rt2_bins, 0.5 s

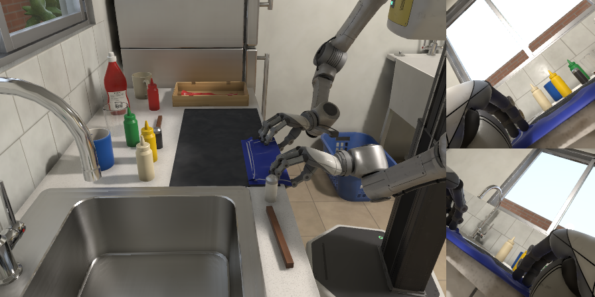R 458 205 908, 60 47 -65, 51 40 76, 40, tips 14 22 134, 25 77 136, 7 79 135, -11 77 131. L 420 387 908, 73 22 -64, -61 -19 -77, 38, tips 14 -25 134, 25 -78 136, 7 -79 135, -11 -78 131. Base. Camera 431 1155 1400, 16 -87 -47, -98 -18 0

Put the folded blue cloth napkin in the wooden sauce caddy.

0 125 126 133 128 126 128 198 129 134 128 128 122 128 128 122 128 128 122 128 125 127 132 128 128 128 202 129 123 128 128 135 128 128 135 128 128 134 128 128 128 128
